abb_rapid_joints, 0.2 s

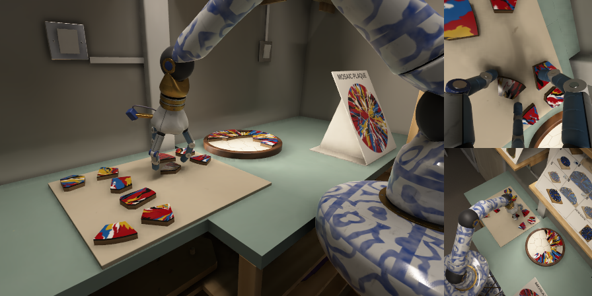R joints -30 38 -9 92 -3 34 87, 605 198 47, 31 -1 -95, 46 -88 16, 79, tips 0 -47 147, 40 23 146, -41 24 147. Torso joints 523. Base. Camera 28 541 294, 68 -66 -32, -69 -72 1
MoveAbsJ [-29.8,38.4,-9.4,91.7,-3.0,34.0,86.8], vmax, fine, tool0;
g_MoveTo 78.5;
Set_thumb [0.0,-47.5,146.8];
Set_index [40.3,23.3,146.3];
Set_middle [-41.4,23.9,146.9];
Set_torso [522.9];
Set_base [0.0,0.0,0.0];

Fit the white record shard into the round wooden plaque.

MoveAbsJ [-29.2,38.5,-8.9,91.5,-2.6,34.4,86.2], vmax, fine, tool0;
g_MoveTo 76.6;
Set_thumb [0.0,-45.0,146.8];
Set_index [38.5,22.3,146.8];
Set_middle [-38.8,22.3,146.9];
